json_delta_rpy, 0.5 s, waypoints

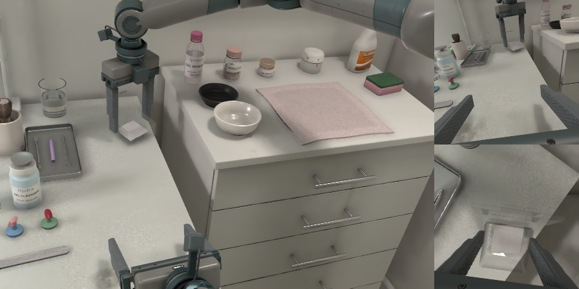R 508 -745 41, 0 0 -100, -91 -41 0, 84. L 551 -346 44, 4 -94 -34, -100 -4 0, 128. Camera 723 266 701, -34 -75 -57, -94 34 11

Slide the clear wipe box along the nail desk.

{"right": {"position": {"x": 30.0, "y": 199.9, "z": 19.0}, "rotation": {"roll": -0.2, "pitch": -0.3, "yaw": -14.7}, "grip": 0.63}, "left": {"position": {"x": -0.1, "y": 0.2, "z": 0.1}}}
